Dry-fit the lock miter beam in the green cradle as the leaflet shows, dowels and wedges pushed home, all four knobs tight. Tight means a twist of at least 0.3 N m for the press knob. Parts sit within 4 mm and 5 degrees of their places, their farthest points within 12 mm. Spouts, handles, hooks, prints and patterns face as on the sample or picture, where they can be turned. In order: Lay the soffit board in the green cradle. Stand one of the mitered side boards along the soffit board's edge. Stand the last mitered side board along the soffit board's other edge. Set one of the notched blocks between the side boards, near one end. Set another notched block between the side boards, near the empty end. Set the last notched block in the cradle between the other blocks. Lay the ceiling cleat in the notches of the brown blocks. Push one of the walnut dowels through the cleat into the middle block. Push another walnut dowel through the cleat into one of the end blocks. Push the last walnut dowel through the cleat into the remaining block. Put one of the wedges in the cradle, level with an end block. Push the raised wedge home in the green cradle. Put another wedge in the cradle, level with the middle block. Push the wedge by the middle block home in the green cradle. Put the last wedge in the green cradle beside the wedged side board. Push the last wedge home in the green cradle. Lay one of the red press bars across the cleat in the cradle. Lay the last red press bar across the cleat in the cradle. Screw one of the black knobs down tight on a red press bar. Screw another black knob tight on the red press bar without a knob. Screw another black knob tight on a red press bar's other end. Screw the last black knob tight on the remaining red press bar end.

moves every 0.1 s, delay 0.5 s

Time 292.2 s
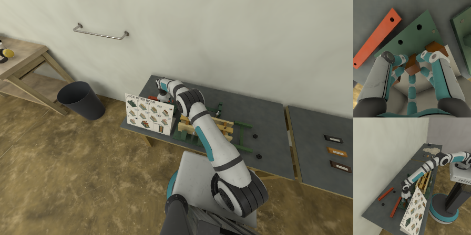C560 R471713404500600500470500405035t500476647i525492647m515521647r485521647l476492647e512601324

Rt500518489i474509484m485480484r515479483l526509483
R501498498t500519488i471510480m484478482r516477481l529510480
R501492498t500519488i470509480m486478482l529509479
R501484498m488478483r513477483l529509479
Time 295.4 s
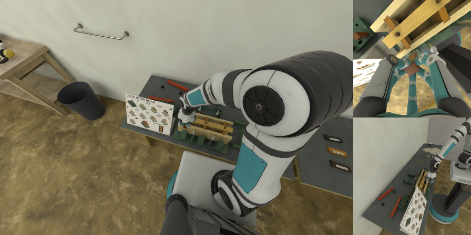C560 R512679341502600507470507405017t500483645i520493645m508514644r491514644l482494646e536535279

hold
R500502498502501499500
R499506497505502499500
R499509497505501500500i468509477m497477487r504476486l531510477
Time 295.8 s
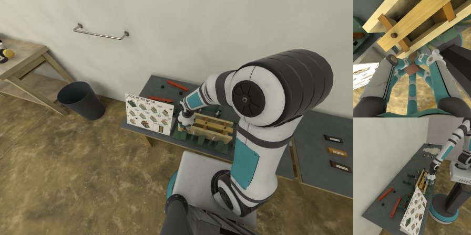C560 R513682341502600507470508405017t500483645i520493645m508514644r491514645l482494646e535537281

R500510498
R501510499
R501510500
R501509500i469509477m498476487r503476486
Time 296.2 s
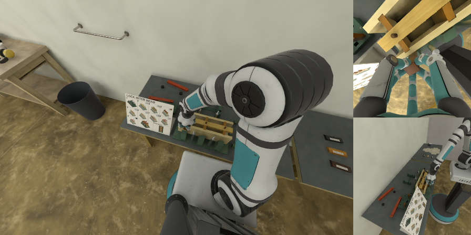C560 R512684340503599512469512406017t500483645i520493645m508514644r491514645l482494646e534537281

R501508500
R501507499
R501506500
R501505500m499476487r502476487
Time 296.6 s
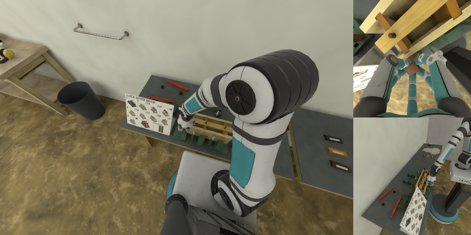C560 R512688340503599513469513406018t500483645i520493645m508514644r491514645l482494646e533539284

R501505499
R501504498
hold
R501504499
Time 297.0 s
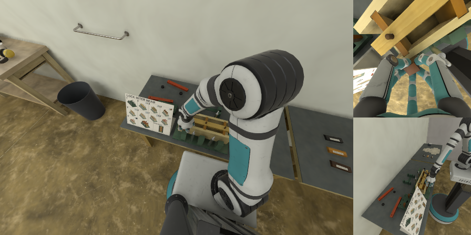C560 R512691341503599513469513406018t500483645i520493645m509514644r491514645l482494646e532540287

Rr501477487l531509477
hold
R501502499
R501500499t500518489i472508481m500480490r500480490l526508482
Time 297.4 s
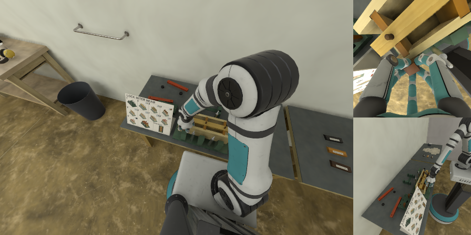C560 R512692341503599513469513406018t500483645i520493645m509514644r491514644l482494645e531541288

Rt500508496i487504494m498492497r502492497l512504494
R501500499t500499500i499500500m500499500r501500500l501500500
Ri501500500m501500500r499500500l499500500
Rm501500500r499500500
Rt500500499i500500499m501500499r499500499l500500499
R501500499t500498499i501500499m502501499r498501499l499499499
Rt500496499i503499499m504503499r496503499l497499499
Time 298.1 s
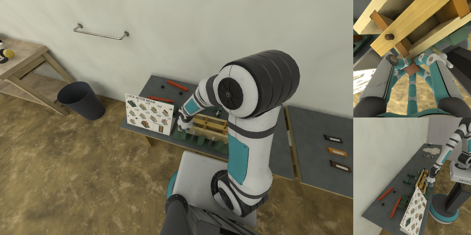C560 R512692341503599513469513406019t500481646i521493646m509515645r491515645l481493646e531541288

Rt500496500i503499500m504503500r496503500l496498500
Rt500498500l497499500
Rt500498501m502503502r498503502l498499501
R501494499t500498502i500500501m502503502r498503502l499500501
R501488499i501500501m502503502r498502502l499500501
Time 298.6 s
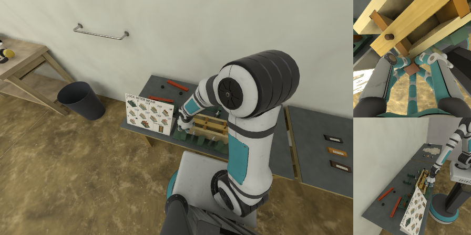C560 R512692341503599513469513406026t500478645i524492645m511517644r489517644l478492645e531541288

R501486499497500501500t500502501i498501501m500499501r500498501l502501501
R501487500493500501500t500506500i494502500m497495500r503495500l506502500
R501491501491501502500t500510500i491503500m495492500r505492500l509503500
R501494501492500502500t500505500i489503500m496494500r503496500l505502500
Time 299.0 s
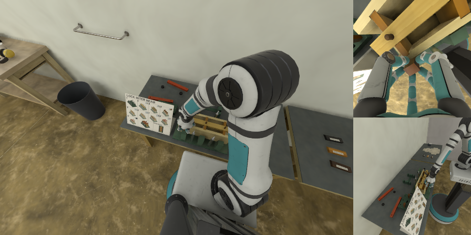C560 R512690341503599513469513406034t500475646i526492646m514520646r486520646l475491646e532540287

R501497500495500501500t500505500i495501500r503496500l505502500
Rt500503500i495501500m498497500r502497500l505502500
Rt500506497i494502496m496495496r505494496l508503496
Rt500501500i499501500m499500500r501499500l501501500
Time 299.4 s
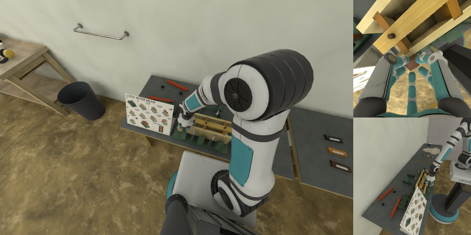C560 R512686341501600505468505405026t500480647i522493647m512517646r488517647l479493647e534539286

Ri499500500m499499500r500499500l501500500
R501502499r499501502
R501506499m500500501
R501508500
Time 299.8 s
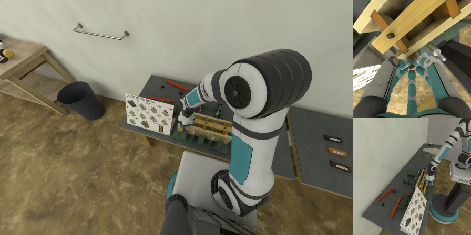C560 R512686341501600500468500405014t500485646i514495646m509512646r491512646l486495647e534539287

R501509499l499500501
R501511499
R502514498i503499502r499502501l496499502
R502515499i504499503l495499503
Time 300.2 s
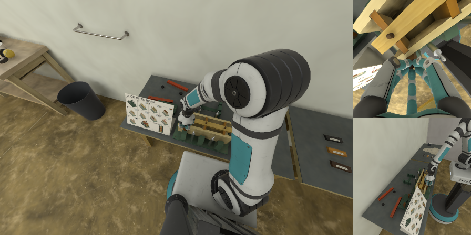C560 R512687341500600500468500405014t500485647i513495646m508512646r491512647l487496646e534540288

R502515499t500501500i505499503m501502502r498503502
R502515499i506499504m502502502r498503502l494498504
R503515498i507498504r498503502l493498504
R503512498m502503502r498504502
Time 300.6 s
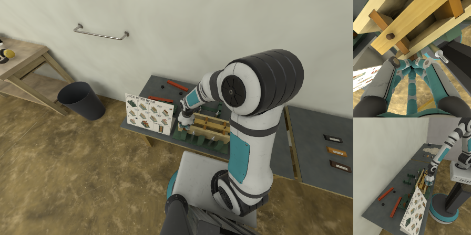C560 R512689342500600501468501405011t500485647i511496645m507510645r493510645l490496645e533541290

Ri508498504m503503502r497504502l492498504
Ri509498505m503503503l491498505
Ri510497505r497504503l491497505
Rm504503503l490497505
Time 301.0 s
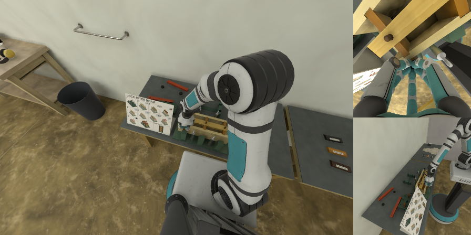C560 R512692342500600501468501405011t500485647i510497645m507510646r492510646l489496645e532543292

Ri511497505m504504503r498504503l489497505
R502509498
R502510498i510497505m504504502
R502510498i511497505l489497505
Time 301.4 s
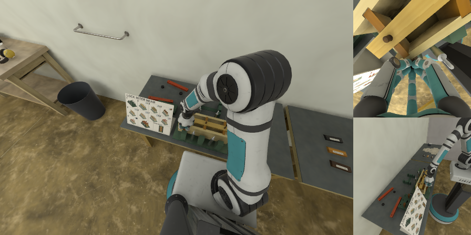C560 R512692342500600501468501405012t500485647i511497645m507511646r492511646l489496645e532543292

hold
Ri511496505l489496505
hold
Ri511496505r498503501
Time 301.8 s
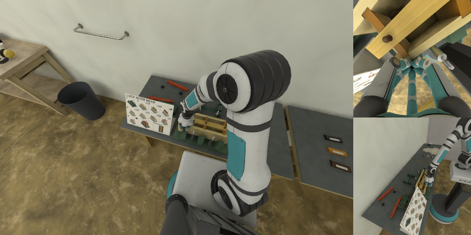C560 R512693342500600501468501405012t500486647i512496646m508511647r491512647l488496646e532543293

R502503498
R501498499t500499500i512496505l489496505
R501490501t500496500i515495504m503505501r497504500l486495504
R501482504t500492500i516494502m502505499r497504499l488496501
R502478516t500490500i505498498m504506499r495506499l496498497
R503481532500499501500t500489499i502499496m505507498r494507499l497499496
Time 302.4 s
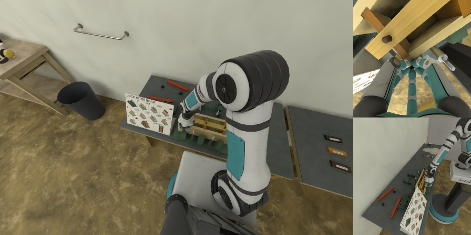C560 R512693342500600501468501405017t500486647i515495647m511514648r490514648l485495647e532543293

R503489547t500489500i502500497m506508499r494508500l496499497
R504498554i502499498l496499499
R503505557
R502508556i501500500
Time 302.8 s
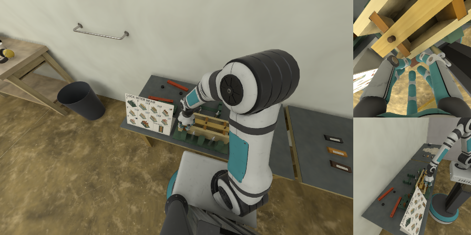C560 R513687345501600500468500405027t500479647i529490650m513518647r487518647l473491649e534541290

R498510555
R493510554
R481510548501499500500
R468510541
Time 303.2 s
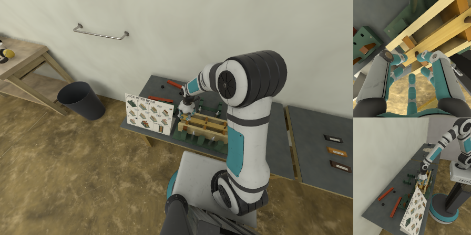C560 R514685367500600500469500405047t500469647i530490647m518525646r482525647l470490647e534548300

R456510528
R450512515
R456519506
R469527503
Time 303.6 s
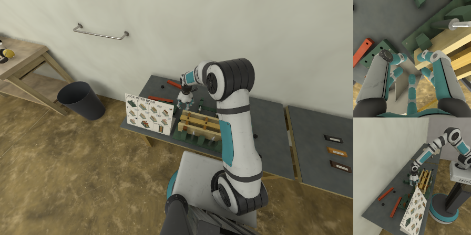C560 R508691392500600499470499405048t500468647i530490647m519526646r481525647l470490647e531563314

R484527501
R495520500
R499510499
hold
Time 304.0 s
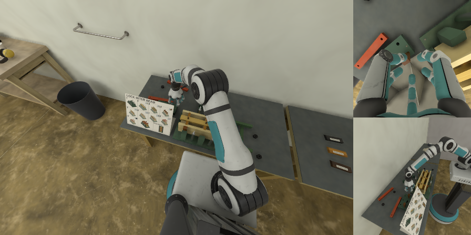C560 R489698399500600500470500405048t500468647i530490647m519526646r481525647l470490647e522577320

hold
R501499498
hold
R501504499
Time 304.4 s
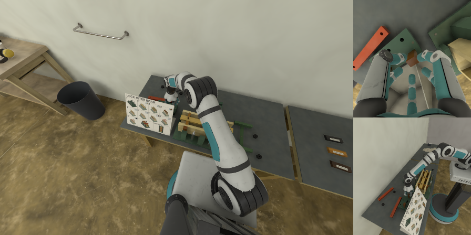C560 R486705400500600500470500405048t500468647i530490647m519526646r481525647l470490647e519584322

R501510499
R501513499
R501511499
R501509499
R501507498
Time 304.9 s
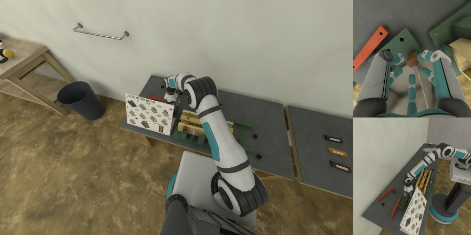C560 R486706400500600500470500405048t500468647i530490647m519526646r481525647l470490647e519584322

R501504499
hold
hold
hold
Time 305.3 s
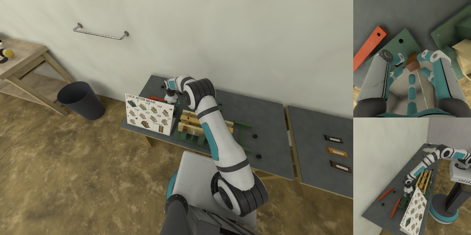C560 R486712400500600500470500405048t500468647i530490647m519526646r481525647l470490647e518588323

R500498498t500503500i497501500m499498500r502497500l503501500
Rt500507500i494502500m496495500r504494500l506502500
Rt500510500i491503500m494493500r506492500l509503500
R501499499t500511500i489503500m493491500r507491500l511504500
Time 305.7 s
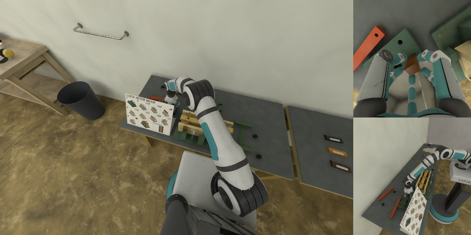C560 R486713400500600500470500405048t500468647i530490647m519526646r481525647l470490647e518589324

Rt500506500i494502500m496494500r504495500l506502500
Rt500505500i494502500m497496500r503496500l506502500
Rt500502499i496501498m499498499r503496498l504501498
Rt500507496i488504493m494491494r508489493l512504493
Rt500513493i480506488m489485489r512483488l520506488
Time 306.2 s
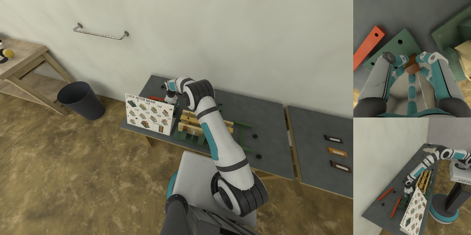C560 R486713400500600500470500405031t500477647i523493647m514520647r486519647l477493647e518589324

Rt500513492i478507487m489484489r512482487l521507487
R500496499t500516490i475508484m488482487r513480485l525508484
R500488498t500517489i472509482m488481486r513478483l527508482
R501480498t500518489i471509480m488479485r514477482l528509481
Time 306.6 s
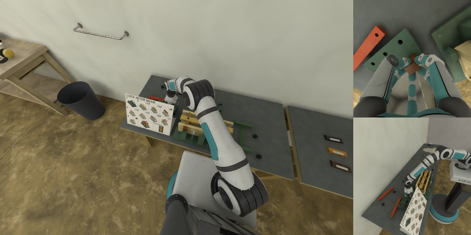C560 R486713400500600500470500405023t500481646i521493647m512517646r489516647l480493647e518589324

R501473499t500519488i469509479m487478484r514475481l530509480
R502466498i469509478m488477483l530509479
R503457496t500520487
R506450493r513475481l530508479
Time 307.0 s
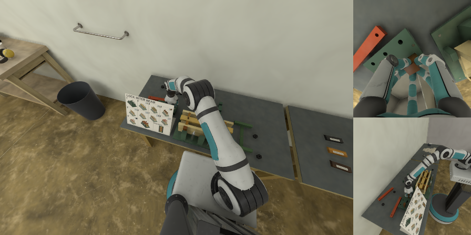C560 R486711399500600500470500405019t500483645i520494646m509515645r491515646l481494646e518588323

R510449487501500499500
R515452481
R520456475m489478484
R525462471500500500500
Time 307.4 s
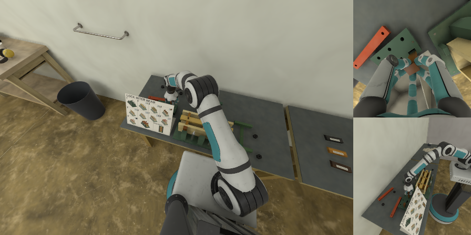C560 R487698399500600500470500405018t500483645i520494646m509515644r492515645l481494646e520578320

R528468467501500499500
R530473464i469508478m490477484r512475481
R532478462
R533483461501500500500
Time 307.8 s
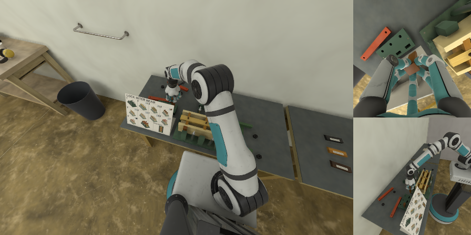C560 R493678392500600502470502405018t500483645i520494646m509515644r491514645l481494646e525561310

R534487460
R534490459m490477484r511475482
R535492459500500499500
R534494459501500499500
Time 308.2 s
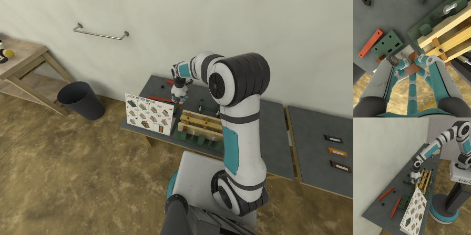C560 R505666378501600503470503405018t500483645i520494646m509514644r491514645l481494646e533546296

R534496459
R535499458501500499500t500521486m491477484r510474482l531508478
R535503458
R533509460
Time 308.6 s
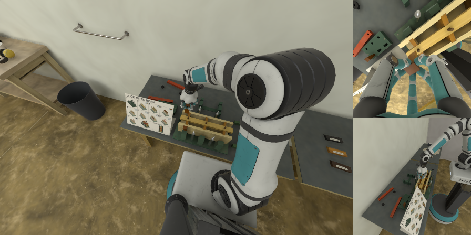C560 R519662361501600505470505405018t500483645i520494646m509514644r491514645l481494646e541536281

R531517463500500499500i468509477m492477485
R526526469501500499500
R517535481
R508537491
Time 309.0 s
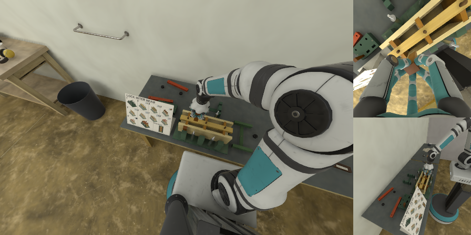C560 R534662344502600507470507405018t500483645i520494646m509514644r491514645l481494646e547530266

R503530497
R501518499
R501507499r509474483
hold
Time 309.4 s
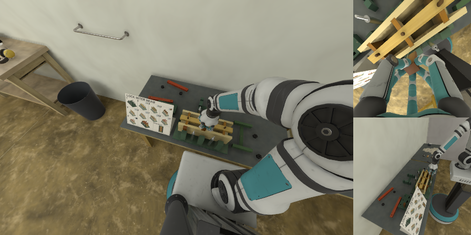C560 R544672332502600508470508405018t500483645i520494646m509514644r491514645l481494646e548530265

Rm493477486l531509478
hold
R500500498501500500500
R500503497504501499500
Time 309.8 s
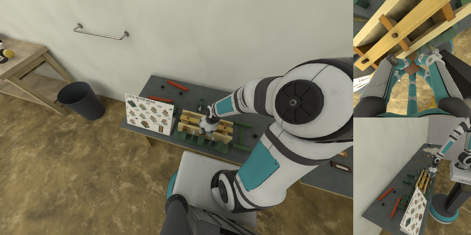C560 R545682331502600508470508405018t500483645i520494646m509514644r491514645l481494646e548532273

R500507496505502498500m494477486r508474483
R500510497503501499500
R500511499
R501510501m495477486r507475484
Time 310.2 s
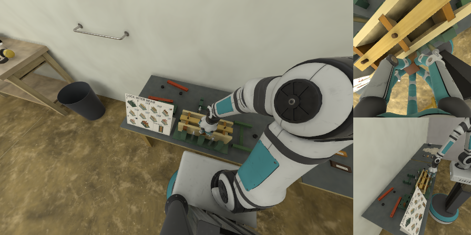C560 R545682330503600509470509405018t500483645i520494646m509514645r491514646l481494646e548532273

R501509501
R501509500
R501508499
R501507499
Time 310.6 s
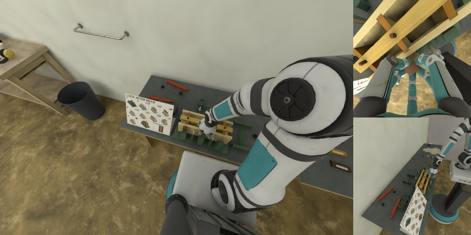C560 R544686330504599512469513406018t500483645i520494646m509514645r491514646l481494646e547533276

R501506499
R501505499
R501504499
Ri468508477m496478487r506475484
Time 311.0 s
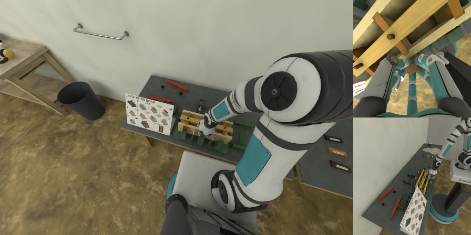C560 R544690331504599512469513406018t500483645i520494646m510514645r491514646l481494646e546535281

hold
R501499499
hold
Rt500513492i479506488m497486493r504484491l521505488
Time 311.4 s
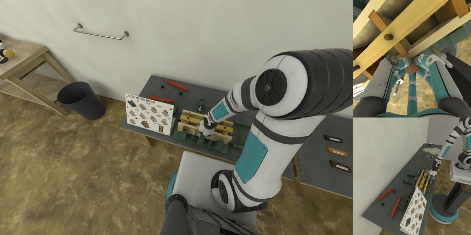C560 R545693331504599512469513406018t500483645i520494646m510514645r491514646l481494646e546536284

R501499499t500502499i496501498m500497499r501497499l504501498
Rt500499500i501500500m500501500r500501500l499500500
Rm501501500r499501500
Rt500500499
Rt500500499i500500499m501500499r499500499l500500499
Rt500497499i503499499m503503499r497502499l497499499
Rt500494500i505498499m505505500r494506500l495498499
Rt500492501i505498500m505506502r494506501l495498500
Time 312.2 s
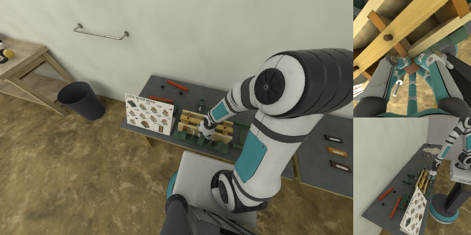C560 R545693331504599512469513406023t500480646i522493647m510516645r490516646l479493647e546537284

Rt500495501i502499501m503504502r496504501l497499501
R501496499t500498501l499500501
R501488499498500501500
R501483499495500502500t500502500i498501500m499499500r501499500l502501500
R501486501491500503500t500505500i495502500m497496501r503496501l505501500
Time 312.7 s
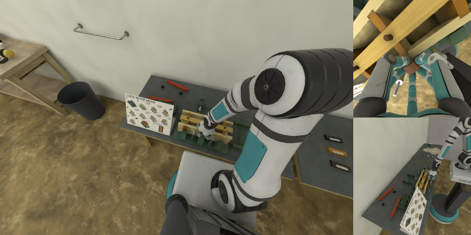C560 R545693331504599512469513406031t500476645i525492646m513519644r487519645l476492646e546536284

R501492501491500503500t500509500i492503500m495493501r505493501l508502500
R500496501494500502500t500511500i490503500m494491500r506491500l510503500
Rt500504498i493502497m496494497r504495497l506502497
Rt500501500i498501499m499498499r501498499l501500500
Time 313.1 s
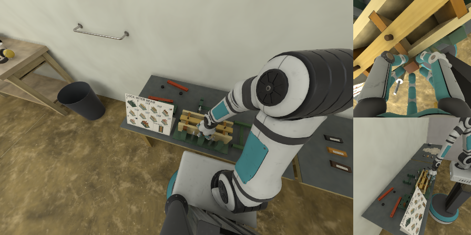C560 R545689331503600509469509406038t500473647i526491647m515522646r484521646l474492647e547535280

Rt500501500i498501500m499498500r502498500l502501500
Rt500501499i497501499m499498499r501498499l502501499
Rt500511494i484505491m491487491r509487491l516505491
Rt500500501i499500500m500499500r500500501l501500500
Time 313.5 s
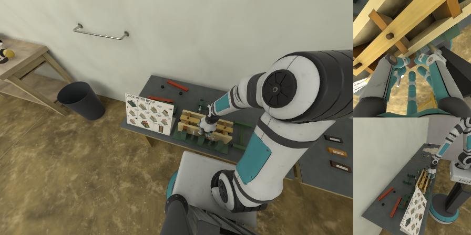C560 R544687331500600500468500405021t500482647i518494647m511515647r489515647l482494647e548535281

Rt500498501i502499501m501502501r499502501l498499501
Rt500498501i501500501m500500501r500501501l499500501
Rt500499501i503500502m502502502r499502502l497500502
R501501499t500501500i500501500m500499500r501499500l500501500
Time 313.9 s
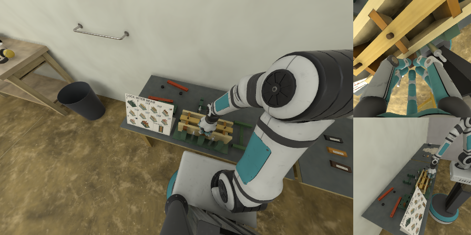C560 R545687331500600500468500405012t500485644i512496644m508510644r492510644l487496644e548535281

R502502500t500509496i488504493m493490493r508490493l512504493
R502505500t500518489i476508483m485480483r515479482l524508483
R501507499t500519488i475508481m484479481r515479481l525508482
R500507499t500497503i505499504m503504504r497504504l495499504
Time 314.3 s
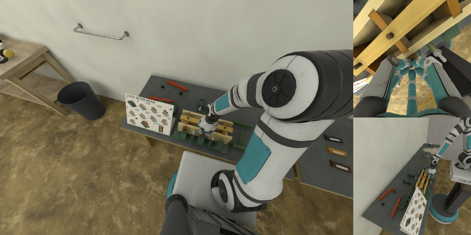C560 R545687331500600500468500405012t500484645i513496645m508511645r492511645l487495645e548535281

R500508499t500496502i504499502m501502502r499502502l495499503
R501511499m500501501r500501501l496499502
R501515499t500501500i496501498m496495497r504495497l504501498
R501514499t500506497i489504494m492490493r508490493l510503494
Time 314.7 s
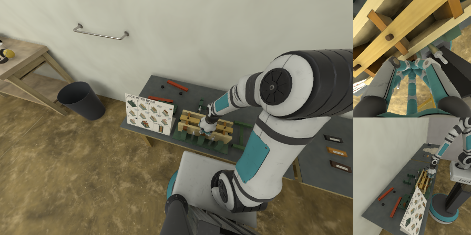C560 R545689331500600500468500405002t500490643i508497642m505507643r495507643l492497642e548536284

Rt500511494i483506488m488484487r512484487l517506488
Ri483506488
Ri484505490m490486489r510486489l515505490
Ri485505490
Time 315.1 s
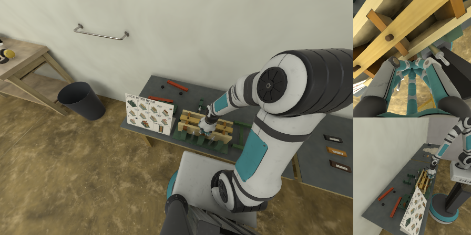C560 R545690332500600501468501405006t500489643i510497644m507509644r494509644l489497644e548537286

R501510498
R501512498
R501513498
R501513498
R501512498
hold
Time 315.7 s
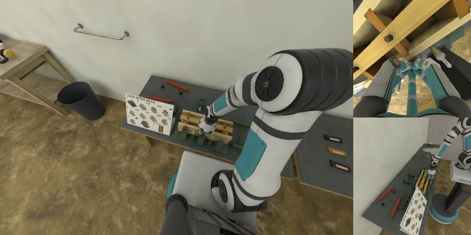C560 R545691332500600501468501405002t500491642i508497643m505508643r495507643l491497643e548538287

Rt500509496
hold
R501508498m491487490r509487490l514505491
R501503498t500508496i486504491r509488490
